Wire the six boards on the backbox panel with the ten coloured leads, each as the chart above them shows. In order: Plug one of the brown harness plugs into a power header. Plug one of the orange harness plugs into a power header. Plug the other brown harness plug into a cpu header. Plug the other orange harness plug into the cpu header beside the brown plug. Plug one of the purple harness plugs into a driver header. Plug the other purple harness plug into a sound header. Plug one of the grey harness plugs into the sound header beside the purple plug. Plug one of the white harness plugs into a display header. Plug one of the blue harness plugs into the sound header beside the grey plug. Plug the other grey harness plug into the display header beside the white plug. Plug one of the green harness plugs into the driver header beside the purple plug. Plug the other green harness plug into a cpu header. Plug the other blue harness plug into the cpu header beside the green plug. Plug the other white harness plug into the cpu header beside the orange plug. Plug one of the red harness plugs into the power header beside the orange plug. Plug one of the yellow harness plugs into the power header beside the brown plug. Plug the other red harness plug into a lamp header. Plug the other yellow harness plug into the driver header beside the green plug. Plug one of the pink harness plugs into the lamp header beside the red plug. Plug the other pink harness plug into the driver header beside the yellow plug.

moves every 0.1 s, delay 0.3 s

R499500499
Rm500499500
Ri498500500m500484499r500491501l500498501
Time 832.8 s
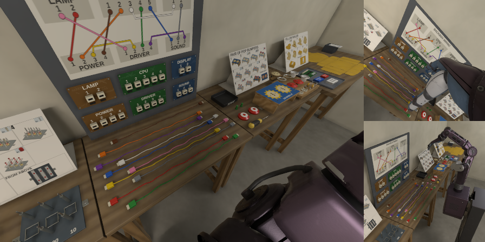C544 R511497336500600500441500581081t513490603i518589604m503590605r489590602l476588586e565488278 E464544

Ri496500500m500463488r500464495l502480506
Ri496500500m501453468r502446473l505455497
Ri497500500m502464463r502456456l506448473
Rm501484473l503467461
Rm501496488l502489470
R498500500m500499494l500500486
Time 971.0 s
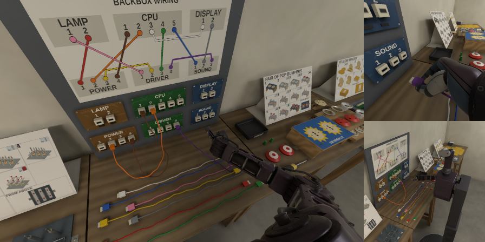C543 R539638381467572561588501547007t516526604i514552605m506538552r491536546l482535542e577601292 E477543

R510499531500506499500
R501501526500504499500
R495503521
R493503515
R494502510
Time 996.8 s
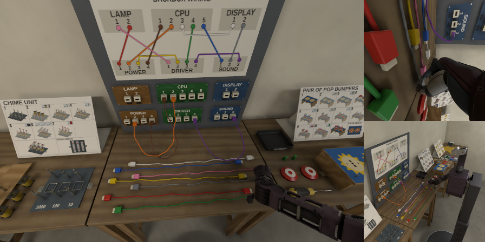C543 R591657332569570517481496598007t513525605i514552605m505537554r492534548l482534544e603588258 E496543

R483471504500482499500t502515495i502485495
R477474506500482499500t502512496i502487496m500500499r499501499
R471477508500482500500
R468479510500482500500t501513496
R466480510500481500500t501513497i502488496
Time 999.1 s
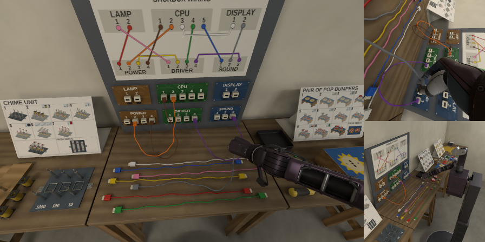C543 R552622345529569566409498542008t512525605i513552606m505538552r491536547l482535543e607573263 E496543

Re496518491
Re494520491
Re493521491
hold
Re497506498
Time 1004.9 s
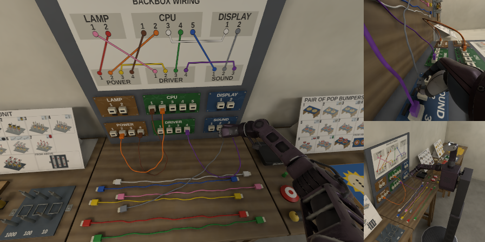C543 R548638379489574567401498486008t513525604i513552606m505537552r491536547l482535543e580591291 E496543

R499499502
R499498502
R499499502502500499500
hold
R498500502499500499500t500513496i502486495
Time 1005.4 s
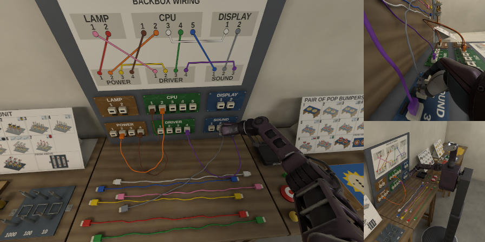C543 R548638381487574566401497484007t513525604i513552606m505537552r491536547l482535543e578590294 E496543

R498499503496500499500t500516495i502484494
R498499502498500499500t501518494i503481493
R499499502502500499500t501521493i503479492
Rt501523491i503477490
Rt501525489i502475488
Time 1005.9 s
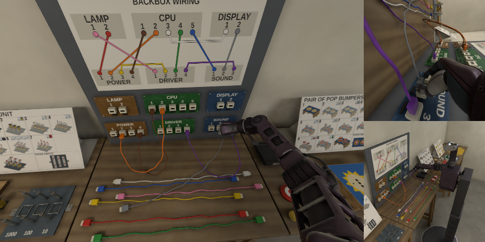C543 R548638382488575565401499483007t513525604i514552606m505537552r491536547l482535543e576590296 E496543

Rt502525490
hold
hold
R499501502504499501500t503529487i505472485
R499502503507499501500t504536481i506466479
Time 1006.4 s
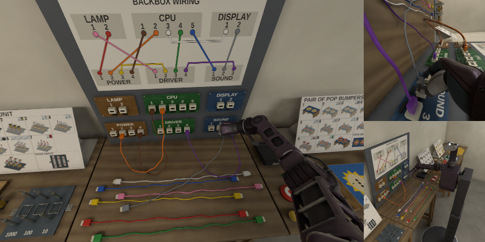C543 R548638382488574566401500483007t513525604i514552606m505537552r491536547l482535543e577590295 E496543

R499501504502500500500t504537480i507465478
R499498506496499499500
R498496507494499498500
R498497507496499498500
R498500506502499499500
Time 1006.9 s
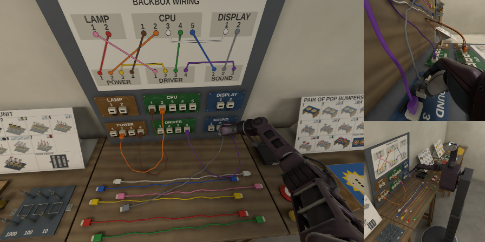C543 R548638383487573567402499481006t514526604i514551605m505537552r491536547l482535543e575590297 E496543

R498502505508500500500
R499505505510500500500
R499504505509500500500
R498500506500500499500
R498496507490500499500
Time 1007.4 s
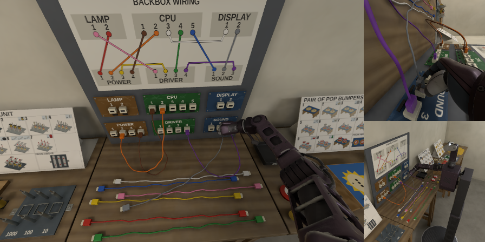C543 R548638384487570571402502480006t515526604i513552605m505537552r491536547l482535543e575591296 E496543

R498494509485500499500
R498493509486500499500
R498498507498500499500t500535481
R498503504510500500500
R499507503516500501500
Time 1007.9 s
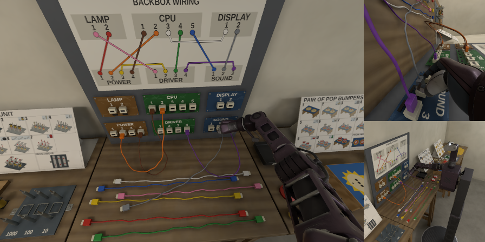C543 R548637385487580559402501479005t517527604i513552605m505537552r491536547l482535543e570586303 E496543

R499507504515500501500i508463477
R498502506504500500500
R498497507493500499500t499534482
R498496507492501499500
hold
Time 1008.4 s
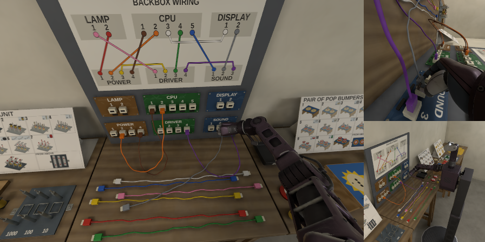C543 R548638385487569571402504478005t516528604i513553605m505537552r491536547l482535543e574591297 E496543

R498499506
Rt498533482
R498500506501500500500t498534481i508461475
R498502505507500501500
R498503504511500501500e507508490
R498501505503500500500e501498501
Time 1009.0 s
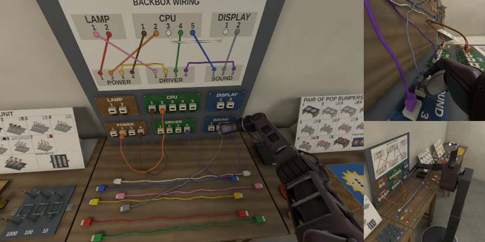C543 R548638385488574566402503478005t516528604i513553605m505537552r491536547l482535543e573589300 E496543

R498497507492500499500
R497494509486500499500
R497493509486500499500
R497498506497500499500
R498503503509501500500t497534481i507460474
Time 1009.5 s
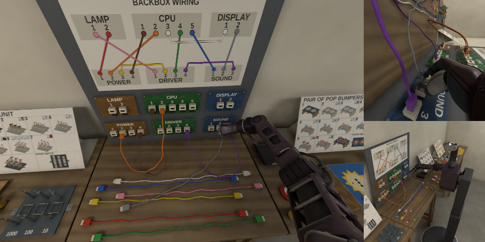C543 R548638385487574566403503478005t515528604i513553606m505537552r491536547l482535543e571587301 E496543

R499505501516500501500
R498505502515500501500
R497501504504500500500
R497498505491500499500
R497495507485500499500
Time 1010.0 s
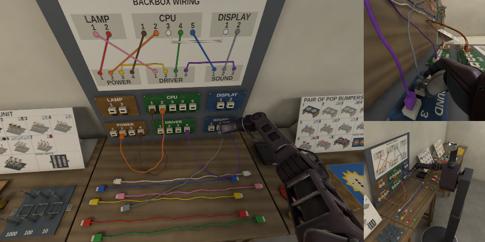C543 R548638385487570570403504478005t514528604i514553606m505538552r491536547l482535543e574590297 E496543

R497494507486500499500
R497497505497500499500
R497500503509500500500
R498501502510500500500
hold
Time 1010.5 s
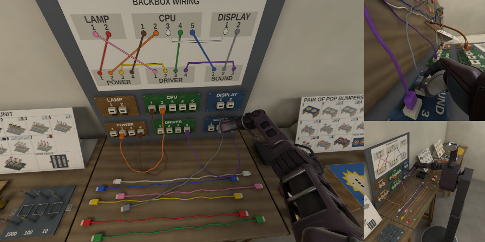C543 R548637385488580559403501478005t515528604i514553606m505538552r491536547l482535543e569585303 E496543

R498500504501500500500t497534482
hold
hold
R498499501t498526488i505467482
R499500499500500500500t498509497i501488496
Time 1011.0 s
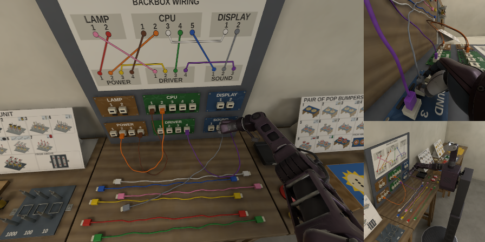C543 R548638385488574566403503478005t515528604i514553606m505537552r491536547l482535543e572588300 E496543

R499500499t500499500i500501500
R499499499t500497500i500504500
R499496498t500496500i501505500
R499492495t499493500i500507500m500499504r500499503l500499503
R500487491t498493500i499504500m500500506
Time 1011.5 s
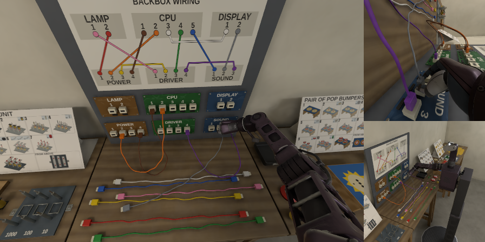C543 R548637384487574566402503478008t515526604i513555606m505538552r491536547l482535543e573588298 E496543

R500482489t498496501i499501500m500501506r500499506l501498505
R500481489m500500505r500499503l500500503e519493490
R500485491m500499504e515493492
R500491494m500500502r500500502l500500501
Rm500500502l500500501
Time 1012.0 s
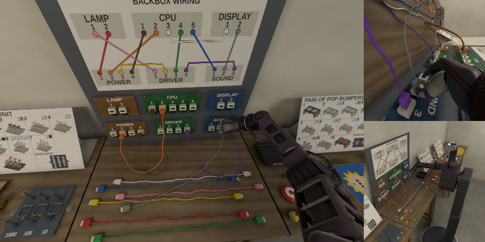C543 R549631381488574566403503478019t513518604i513561606m505538558r491534551l482533547e581587294 E496543

hold
Rr500500502l501500501
hold
hold
R500499496500503500500l500499501
R502500493499506501500
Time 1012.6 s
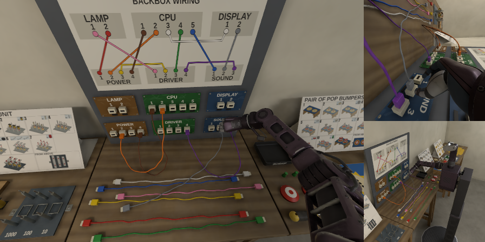C543 R549628379487574566403503478018t513518605i513560606m505537562r491534555l482533549e583585293 E496543

R505501488499510501500
R507500485499514501500
R508500482498517502500
R508501481498518503500
R508501481498518502500
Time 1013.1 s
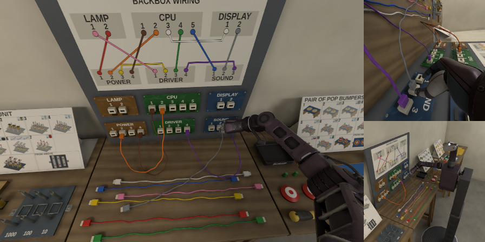C543 R551629375496575566400502492018t513518605i513560606m505537562r491534555l482533550e589586286 E496543

R508501482498518502500
R508501482498518503500
R507501481498518503500
R507501481498518502500
R508501482498518502500
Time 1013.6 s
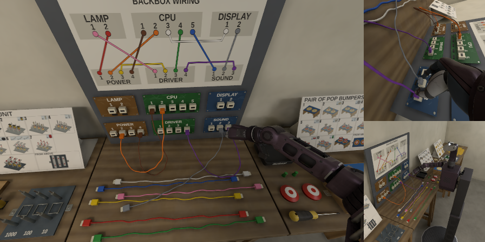C543 R557630366514578561403498526018t513518605i513560606m505537562r491534555l482533550e599581275 E496543

R508501483498519503500
R509501483498519503500
R509501483498518502500
R509501483498518502500e504501488
R509501483498519502500
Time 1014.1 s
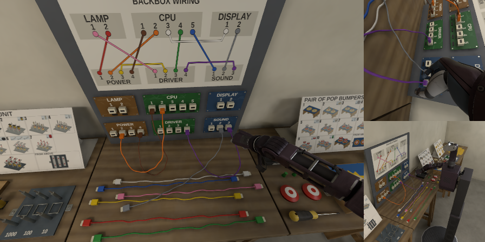C543 R562631356530581551418495556018t513518605i513560606m505537562r491534555l482533550e603582266 E496543

R509501483498519502500
R508501483498518502500
R509501483498518502500
R509502483498518502500
R509503484497518502500
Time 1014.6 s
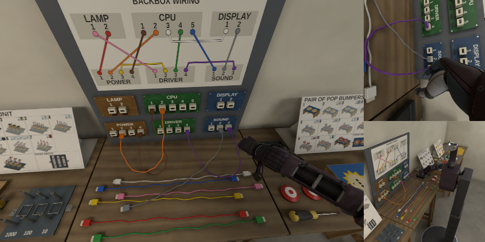C543 R568631346541584536441494581018t513518605i513560606m505537562r491534555l482533550e604583260 E496543

R508510488497518502500
R508518492498518502500
R507526496498517502500
R506530499498516501500
R503526501498512501500
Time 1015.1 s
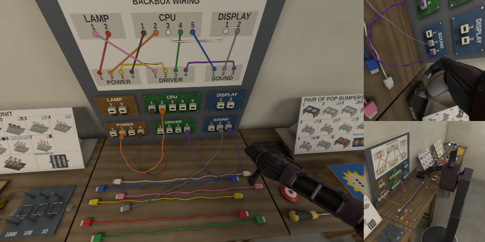C543 R573636338546587517471496596018t513518605i513560606m505537562r491534555l482533550e603588258 E496543

R501517501499508501500
R500508500
hold
hold
hold
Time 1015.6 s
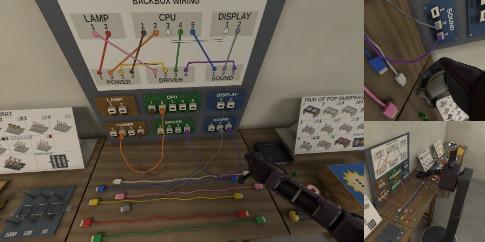C543 R575647338546588506491498600018t513518605i513560606m505537562r491534555l482533550e597597258 E496543

hold
hold
R500499501
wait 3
R496504500501501496500
R494509500501501493500
R491514499502501489500
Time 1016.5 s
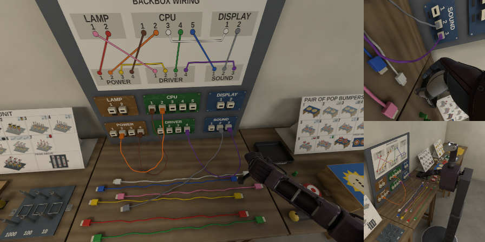C543 R576647338546588506490498600018t513518605i513560606m505537562r491534555l482533550e597597258 E496543

R489517499503501486500
R489519499504501485500
R490518500503501487500
R493516500502501491500
R496515500
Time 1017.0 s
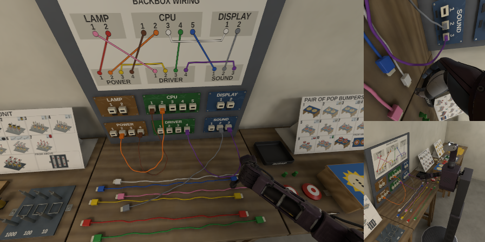C543 R573654338561578508492496600018t513518605i513560606m505537562r491534555l482533550e588607260 E496543

R498512499
R499508499
hold
R499501500
Rt501506500i500494500
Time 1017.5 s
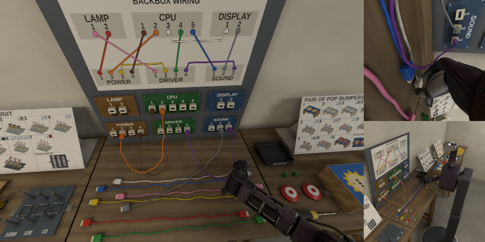C543 R571661338570571509492495600018t513518605i513560606m505537562r491534555l482533550e583611260 E496543

hold
Rt501507500i500494500
Rt501506500i500493500
Rt501506500i500493500
Rt502506499i501494499
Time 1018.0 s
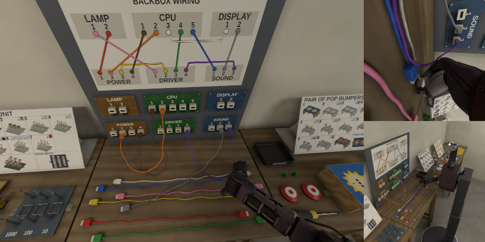C543 R571662338569571509492495600011t511523605i513555606m506537562r491534555l482533550e583611260 E496543

Rt502515496i502486496m500500499r500500499l501500499
Rt503521493i503480492m500500497r500500497l501500498
Rt502515496i502486496
Rt502513497i502488496m500500497l501500498
Rm500500497r500500498l501500498
Rr500500498
